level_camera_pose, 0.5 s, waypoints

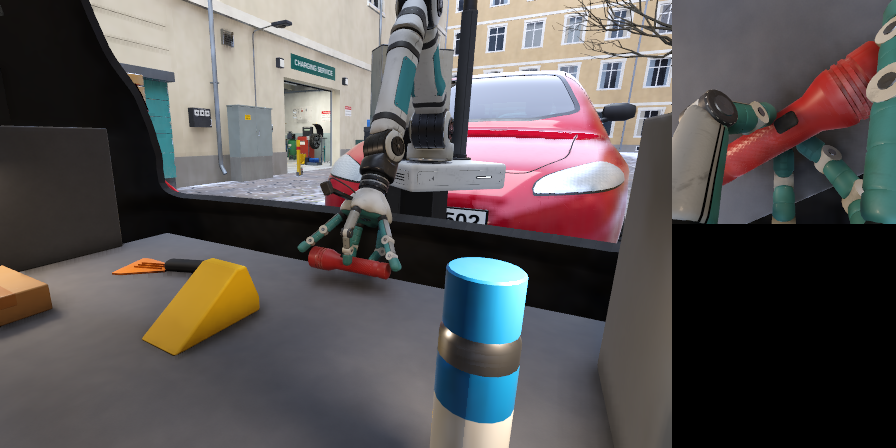R 34 233 665, -27 84 -46, 42 54 73, 26, tips 0 -24 146, 101 -33 139, 10 16 145, -12 16 145, -97 -31 142. Camera 277, 0 23 97, 100 0 0
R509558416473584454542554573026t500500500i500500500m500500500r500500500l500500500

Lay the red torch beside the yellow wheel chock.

R481553408474585454543553573011t500514493i499500501m495488493r506487493l497499497
